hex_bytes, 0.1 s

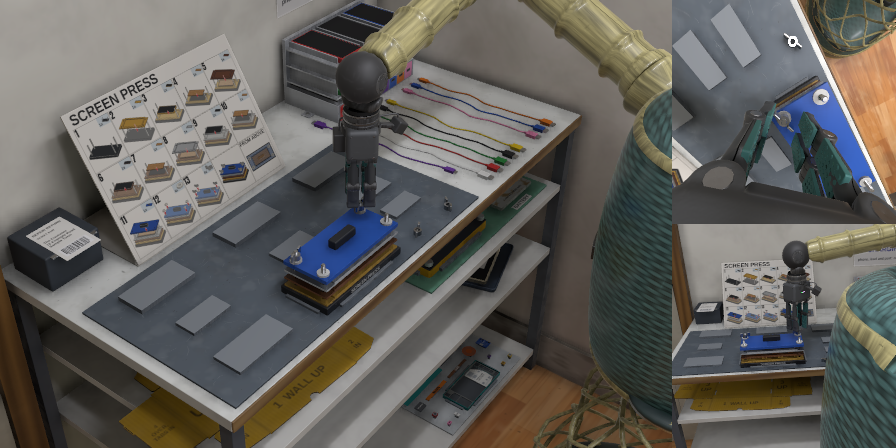R 41 986 1441, 0 100 0, 6 0 -100, 33. Base. Camera 1107, 0 59 81, 100 0 0

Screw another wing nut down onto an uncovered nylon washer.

7FC80780480180058CB3C800800800
